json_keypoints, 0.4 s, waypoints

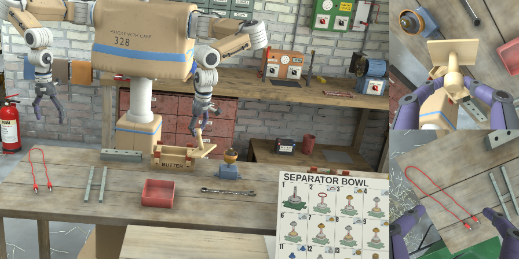R 370 -261 201, 0 10 -100, 29 95 9, 93, tips 0 -55 146, 0 55 146. L 318 308 210, -21 -6 -98, 88 -44 -16, 25, tips 0 21 145, 0 -21 146. Base. Camera 1764 449 812, -92 -10 -38, -14 99 9
{"right": {"points": [370.4, -272.7, 320.0, 353.6, -315.0, 195.3, 386.2, -207.0, 205.8], "thumb": [0.0, -55.2, 145.8], "index": [0.0, 54.7, 146.1]}, "left": {"points": [343.1, 315.4, 326.8, 338.1, 297.7, 206.1, 298.3, 317.5, 213.3], "thumb": [0.0, 20.7, 145.4], "index": [0.0, -20.9, 146.2]}, "base": [0.0, 0.0, 0.000]}

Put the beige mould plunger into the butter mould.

{"right": {"points": [370.4, -272.9, 320.0, 353.6, -315.0, 195.2, 386.2, -206.9, 205.9], "thumb": [0.0, -55.8, 145.7], "index": [0.0, 54.8, 146.0]}, "left": {"points": [306.9, 251.7, 318.2, 263.8, 224.7, 208.5, 251.1, 251.9, 210.9], "thumb": [0.0, -3.5, 134.5], "index": [0.0, 13.3, 129.2]}, "base": [0.0, -0.1, -0.001]}
